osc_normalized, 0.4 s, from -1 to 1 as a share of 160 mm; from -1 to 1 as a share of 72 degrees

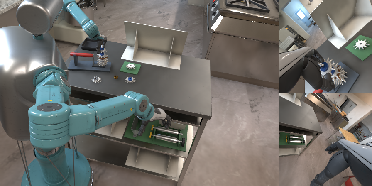R 386 -442 197, 0 0 -100, 100 0 0, 96, tips 15 -12 123, 21 106 124, 4 106 125. L 443 280 131, 3 -3 -100, -66 -75 0, 24, tips 15 -20 107, 16 -74 107, 6 -44 63. Base. Camera 2 -919 904, 40 64 -66, 88 -46 9

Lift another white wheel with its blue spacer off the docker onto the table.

[0.000, 0.000, 0.000, 0.000, 0.000, 0.000, -1.00, 0.000, 0.000, 0.000, 0.000, 0.000, 0.000, 0.000, 0.000, 0.000, 0.003, 0.002, 0.310, 0.010, 0.009, 0.000, 0.81, 0.000, 0.000, 0.000, 0.000, 0.000, 0.000, 0.000, -0.006, -0.002, 0.000, 0.000, 0.000]
